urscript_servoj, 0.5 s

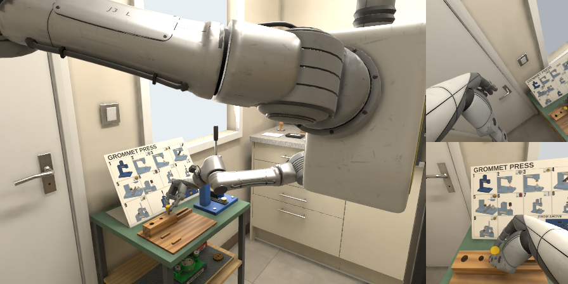R joints 27 23 -49 90 7 -45 90, 677 -24 862, 14 60 -79, 97 -22 0, 7, tips 16 34 134, 17 67 135, 7 47 75, -11 44 66. L joints 89 64 -37 110 80 -108 61, 617 238 1448, 0 0 -100, -100 0 0, 104, tips 9 10 133, 25 -112 135, 6 -113 135, -11 -113 131. Torso joints 830. Camera -46 585 1342, 62 -75 -24, -77 -63 -1
servoj([0.4794, 0.4026, -0.8635, 1.5734, 0.1192, -0.7939, 1.5784]) # right
rq_move(238) # right
set_thumb([0.016, 0.034, 0.134]) # right
set_index([0.017, 0.067, 0.135]) # right
set_middle([0.007, 0.047, 0.075]) # right
set_ring([-0.011, 0.044, 0.066]) # right
servoj([1.5462, 1.1136, -0.6439, 1.9243, 1.4010, -1.8792, 1.0575]) # left
rq_move(0) # left
set_thumb([0.009, 0.010, 0.133]) # left
set_index([0.025, -0.112, 0.135]) # left
set_middle([0.006, -0.113, 0.135]) # left
set_ring([-0.011, -0.113, 0.131]) # left
set_torso([0.830])

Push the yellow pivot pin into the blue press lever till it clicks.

servoj([0.5072, 0.4349, -0.8656, 1.6466, 0.1548, -0.8596, 1.5891]) # right
rq_move(255) # right
set_thumb([0.017, 0.050, 0.129]) # right
set_index([0.019, 0.051, 0.130]) # right
set_middle([0.007, 0.047, 0.070]) # right
set_ring([-0.011, 0.045, 0.062]) # right
servoj([1.5470, 1.1135, -0.6439, 1.9235, 1.4011, -1.8796, 1.0570]) # left
